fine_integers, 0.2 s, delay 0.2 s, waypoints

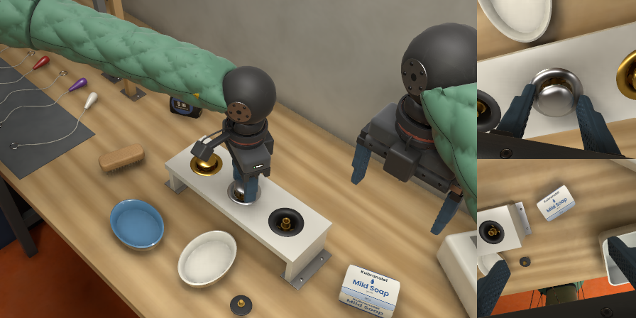R 723 -150 286, 0 0 -100, 0 -100 0, 110. L 720 116 99, 0 0 -100, 45 89 0, 47. Camera 268 -284 802, 51 47 -72, 69 -73 1
72279,-15040,28555,31400,19,-26,11000,72044,11605,9943,7264,30545,61,4678

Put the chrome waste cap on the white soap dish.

72260,-15006,28559,31400,17,-11,11000,72028,11648,9907,19941,24266,40,4678
